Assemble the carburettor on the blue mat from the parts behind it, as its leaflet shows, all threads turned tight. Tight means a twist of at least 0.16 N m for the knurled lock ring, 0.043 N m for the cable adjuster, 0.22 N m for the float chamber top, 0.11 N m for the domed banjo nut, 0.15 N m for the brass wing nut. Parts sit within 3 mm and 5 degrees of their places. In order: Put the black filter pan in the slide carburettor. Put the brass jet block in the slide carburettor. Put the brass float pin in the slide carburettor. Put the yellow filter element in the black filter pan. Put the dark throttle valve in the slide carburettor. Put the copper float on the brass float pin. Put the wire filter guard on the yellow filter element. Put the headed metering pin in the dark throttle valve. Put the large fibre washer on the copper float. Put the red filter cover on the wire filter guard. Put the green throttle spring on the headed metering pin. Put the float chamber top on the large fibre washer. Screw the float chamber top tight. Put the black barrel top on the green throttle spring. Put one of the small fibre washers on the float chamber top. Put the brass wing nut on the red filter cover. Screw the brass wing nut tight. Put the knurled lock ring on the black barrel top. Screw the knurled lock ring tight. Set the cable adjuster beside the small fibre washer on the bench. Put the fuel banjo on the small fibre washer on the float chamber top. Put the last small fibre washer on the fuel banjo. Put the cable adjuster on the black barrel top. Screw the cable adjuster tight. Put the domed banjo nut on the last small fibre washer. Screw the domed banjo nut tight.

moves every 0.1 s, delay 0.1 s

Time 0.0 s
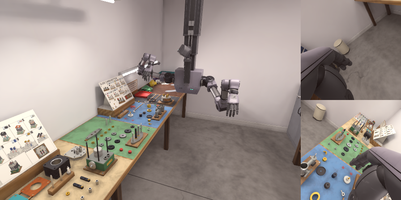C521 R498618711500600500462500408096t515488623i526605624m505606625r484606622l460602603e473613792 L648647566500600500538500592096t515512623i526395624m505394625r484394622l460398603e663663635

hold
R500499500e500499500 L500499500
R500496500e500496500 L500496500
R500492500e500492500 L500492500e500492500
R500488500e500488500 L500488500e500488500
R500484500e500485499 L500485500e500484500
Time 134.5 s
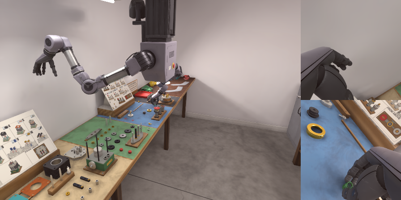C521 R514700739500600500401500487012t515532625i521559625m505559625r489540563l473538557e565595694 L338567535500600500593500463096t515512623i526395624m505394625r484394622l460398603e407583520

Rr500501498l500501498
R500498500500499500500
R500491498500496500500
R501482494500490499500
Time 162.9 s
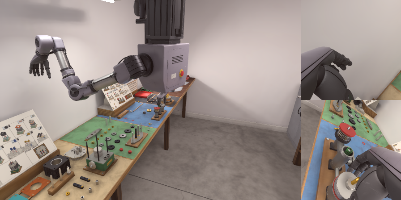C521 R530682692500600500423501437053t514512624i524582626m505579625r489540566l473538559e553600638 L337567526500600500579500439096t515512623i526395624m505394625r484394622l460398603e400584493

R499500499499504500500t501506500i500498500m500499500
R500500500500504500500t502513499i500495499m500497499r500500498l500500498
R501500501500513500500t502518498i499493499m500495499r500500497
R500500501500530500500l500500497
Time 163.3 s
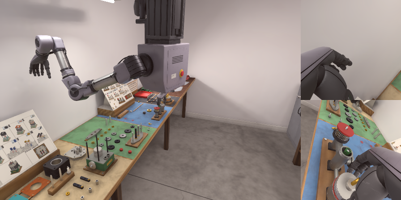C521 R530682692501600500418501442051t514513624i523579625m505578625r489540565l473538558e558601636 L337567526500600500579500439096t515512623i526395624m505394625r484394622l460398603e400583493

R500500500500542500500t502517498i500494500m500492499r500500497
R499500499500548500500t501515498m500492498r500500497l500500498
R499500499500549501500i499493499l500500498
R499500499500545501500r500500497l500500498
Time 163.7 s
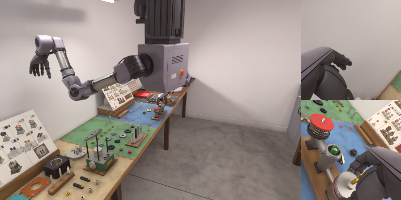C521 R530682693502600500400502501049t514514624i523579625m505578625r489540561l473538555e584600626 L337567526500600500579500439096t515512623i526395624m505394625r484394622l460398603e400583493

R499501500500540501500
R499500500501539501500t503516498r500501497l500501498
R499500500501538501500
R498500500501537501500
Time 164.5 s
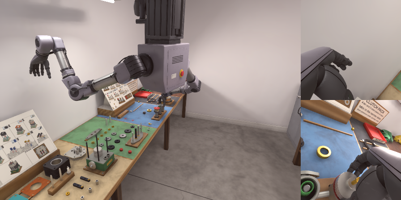C521 R530682693500600499464501593049t513514624i523579625m505578625r488542556l472539551e587612608 L337567526500600500579500439096t515512623i526395624m505394625r484394622l460398603e400584493

R499500501501552500500
R499500501500552499500
R499500501500552499500
R499500501500553499500
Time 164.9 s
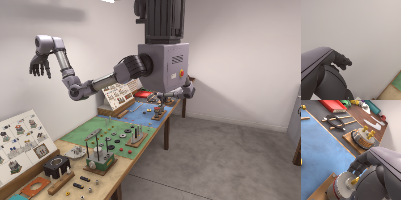C521 R531683693499600499537501593049t515514624i523578625m505578625r488543555l472540551e569622606 L337567525500600500579500439096t515512623i526395624m505394625r484394622l460398603e400584493

R499500501500553499500
R499500501500553499500
R499500501500552499500
R499500501500552499500
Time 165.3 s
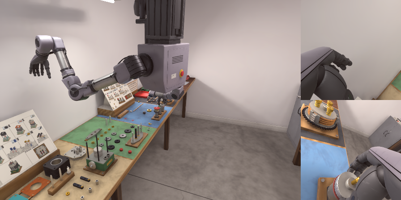C521 R531683693499600500592501540049t515514624i523578625m505578625r488543555l472540551e547622613 L337567525500600500579500439096t515512623i526395624m505394625r484394622l460398603e400584493

R500500501499552499500
R500500501499553499500
R500499500499543499500
R500499500500523500500
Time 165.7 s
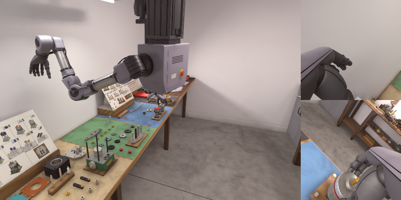C521 R530683693499600500594501467049t514514624i523579625m505578625r488543555l472540551e530610628 L337567525500600500579500439096t515512623i526395624m505394625r484394622l460398603e400584493

hold
hold
hold
R500499501500501499500t501509499i500496500m500496499
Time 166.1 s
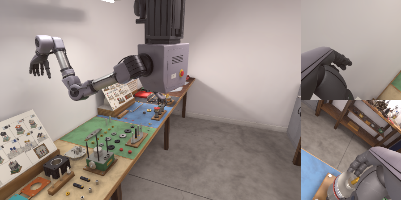C521 R530683692499600501590501456049t515514624i523579625m505578625r488543555l472540551e528608629 L337567525500600500579500439096t515512623i526395624m505394625r484394622l460398603e400584493

R500499501500503500500t500501500i500499500m500499500
R500500501500504500500t500499500i500501500m500501500
R501500501500500500500
R500500501500482500500t501500500i500501500m500501500
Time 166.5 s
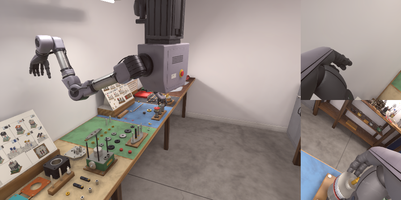C521 R530683693500600501588501452052t514512624i523580625m505580625r488543555l472540551e527607630 L337567525500600500579500439096t515512623i526395624m505394625r484394622l460398603e400583493

R500500500500463500500t501499500i500501500m500501500
R499501499500451500500
R500500500500447500500t500499500
R500500500500447500500
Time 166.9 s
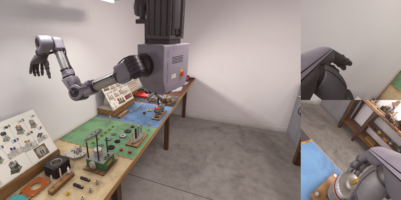C521 R530682693499600500600501506054t515512624i524581625m505581625r488543555l472540551e542620617 L337567525500600500579500439096t515512623i526395624m505394625r484394622l460398603e400583493

R500501500500447500500r500500501
R500500500501447500500r500499503l500499502
R500500500501447501500r500499505l500499504
R499500500500447501500r500499505l500499504
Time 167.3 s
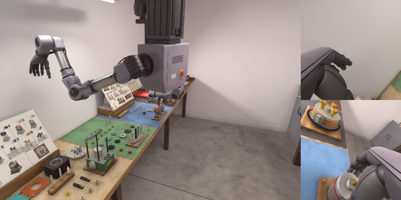C521 R530683693500600500566500575055t515511624i524581625m505581625r488542557l472540552e564623606 L337567525500600500579500439096t515512623i526395624m505394625r484394622l460398603e400583493

R499500500500447501500r500499505l500499504
R500500500500446501500r500499504l500499503
R500500500500447501500t500501500r500499503l500499503
R500499500500451501500r500499503
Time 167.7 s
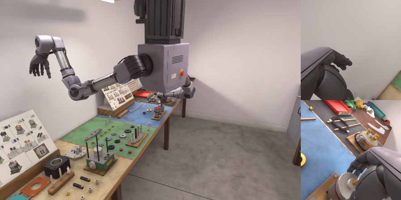C521 R530683693501600499493501600055t515511624i524581625m505581625r489541563l473538557e584615607 L337567525500600500579500439096t515512623i526395624m505394625r484394622l460398603e400583493

R501499500500453501500l500499502
R501500501499457501500
R501500502499459501500
R501499501499463501500
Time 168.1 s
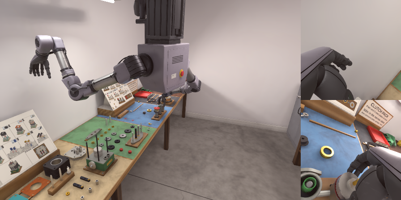C521 R530683692501600499431501573055t515512624i524581625m505581625r489540566l473537559e592604615 L337567525500600500579500439096t515512623i526395624m505394625r484394622l460398603e400583493

R500499501500464501500
R500499501499463501500
R500498501499462501500
R500498502499457501500
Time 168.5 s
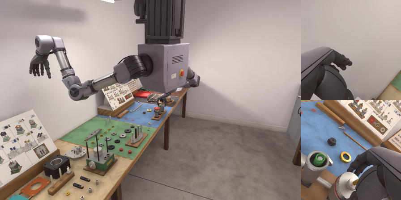C521 R530683692502600500403501526054t515512624i524581625m505581625r489540566l473537559e587600624 L337567525500600500579500439096t515512623i526395624m505394625r484394622l460398603e400584493

R500499501499452500500
R498498500499455501500
R499499499499462500500
R500500500499466500500
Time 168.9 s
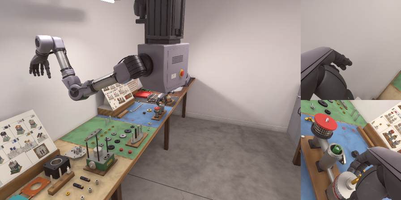C521 R531683693500600502407501462055t515512624i524581625m505581625r489540566l473537559e565602634 L337567525500600500579500439096t515512623i526395624m505394625r484394622l460398603e400584493

R499499499498474499500t500503500i500497500m500497500
R497498498498487499500t500505500i500500501m500500501
R499499498499498499500t500501500
R500500498499503500500t500506500i500498500m500498500l500500499
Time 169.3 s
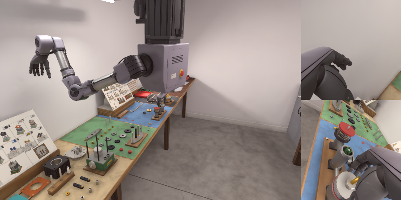C521 R530683693500600501423501437053t514513624i524581626m505580626r489540566l473537559e552599639 L337567526500600500579500439096t515512623i526395624m505394625r484394622l460398603e400584493

R499500499499504500500t501511499i500494499m500495498r500500497l500500498
R499500499499504500500t502516498i499492499m500493498l500500497
R499500500500510500500r500500497
R500500501500525500500t502517498i500494500m500494499r500500497l500500498
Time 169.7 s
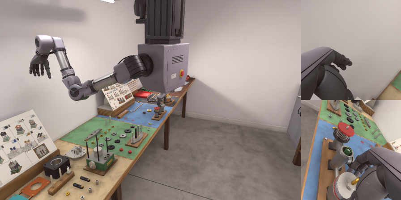C521 R530683693501600500419501442050t514513624i523578625m505578625r489540563l473537557e557601637 L337567526500600500579500439096t515512623i526395624m505394625r484394622l460398603e400583493

R500500500500538500500r500500497l500500498
R500500500500547500500i499493499r500500497l500500498
R499500499500551501500t501515498r500501497l500500498
R499500499500547501500
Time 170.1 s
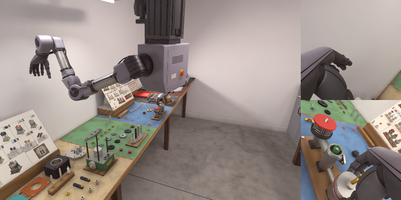C521 R531683693502600500400502494049t514514624i523579625m505578625r489540560l473537555e582601627 L337567525500600500579500439096t515512623i526395624m505394625r484394622l460398603e400583493

R499500499500543501500r500501498l500501498
R499501500501539501500
R499500500501538501500t504515498r500501498l500501498
R498500500501537501500
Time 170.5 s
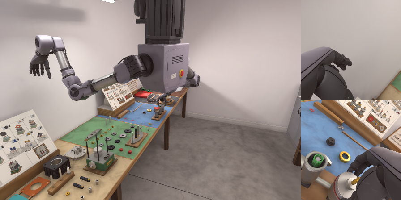C521 R530683692501600499416502554049t513514624i523579625m505579625r488541557l473538553e592602618 L337567526500600500579500439096t515512623i526395624m505394625r484394622l460398603e400583493

R498500500501539501500
R498500500501543500500r500501499l500501499
R498501501501545500500
R498500501501548500500
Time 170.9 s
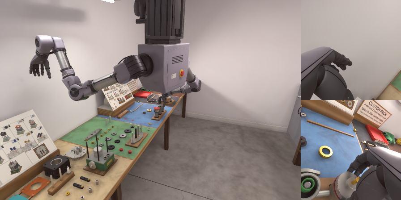C521 R530683692500600499460501592049t513514624i523579625m505579625r488542556l473539551e588612608 L337567526500600500579500439096t515512623i526395624m505394625r484394622l460398603e400584493

R499500501500551500500
R499500502500552500500
R499500502500553499500
R499500501500553499500
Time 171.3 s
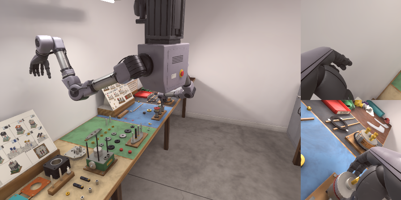C521 R531683693499600499532501595049t514514624i523579625m505578625r488543555l472539551e570622605 L337567525500600500579500439096t515512623i526395624m505394625r484394622l460398603e400584493

R499500501500552499500
R499500501500552499500
R499500501500552499500
R500500501499553499500
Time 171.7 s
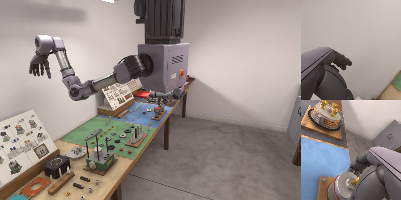C521 R530683693498600500589501546049t514514624i523579625m505578625r488543555l472539551e549622612 L337567525500600500579500439096t515512623i526395624m505394625r484394622l460398603e400584493

R500500501499553499500
R500500501499552499500
R500499500499549499500
R500499500500530499500
